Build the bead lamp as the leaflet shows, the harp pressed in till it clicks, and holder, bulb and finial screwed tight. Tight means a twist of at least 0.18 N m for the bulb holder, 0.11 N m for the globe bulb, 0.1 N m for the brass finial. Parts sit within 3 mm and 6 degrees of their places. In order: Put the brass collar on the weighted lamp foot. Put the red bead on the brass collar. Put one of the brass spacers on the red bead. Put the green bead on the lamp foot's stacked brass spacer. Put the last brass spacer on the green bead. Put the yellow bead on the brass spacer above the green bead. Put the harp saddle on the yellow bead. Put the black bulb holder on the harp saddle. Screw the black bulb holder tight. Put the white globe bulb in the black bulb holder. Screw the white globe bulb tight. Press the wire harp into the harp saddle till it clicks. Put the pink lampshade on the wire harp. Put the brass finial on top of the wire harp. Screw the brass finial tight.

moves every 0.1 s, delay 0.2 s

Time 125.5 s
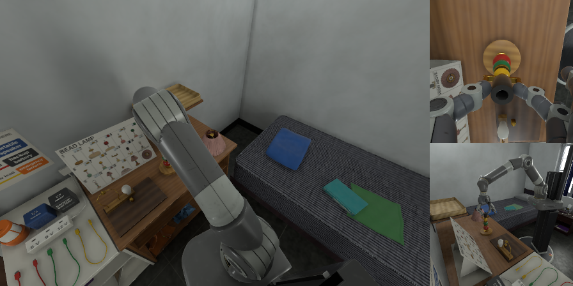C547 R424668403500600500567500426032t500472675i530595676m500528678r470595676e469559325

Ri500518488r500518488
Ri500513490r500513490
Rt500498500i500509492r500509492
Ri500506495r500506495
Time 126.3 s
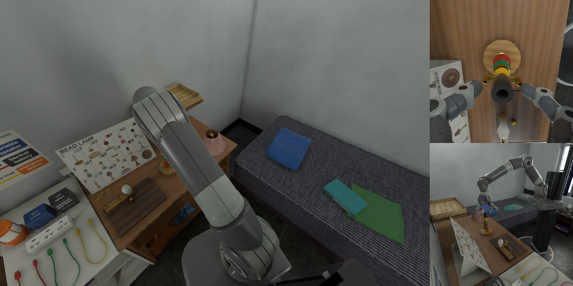C547 R424667403500600500567500426057t500459676i530624657m500539678r470624657e469559324

R484498484500491500500
R477510476500487500500
R472517471500484500500
R469520469500483500500
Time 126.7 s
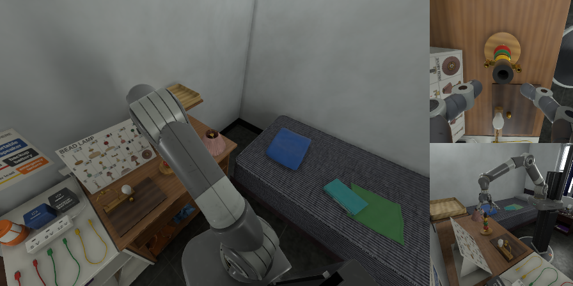C547 R419663398500600500574500433057t500459676i530625657m500539678r470625657e469556321

R469521468500483500500
R469522467500483500500
R469521467500483500500
R468520467500482500500
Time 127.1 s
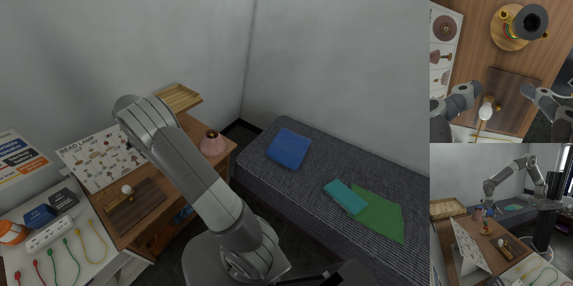C547 R406672384500600500589500454057t500459676i530625657m500539678r470625657e464558318

R469520468500482500500
R469520468500483501500
R469521468500483501500
R470520469500483500500
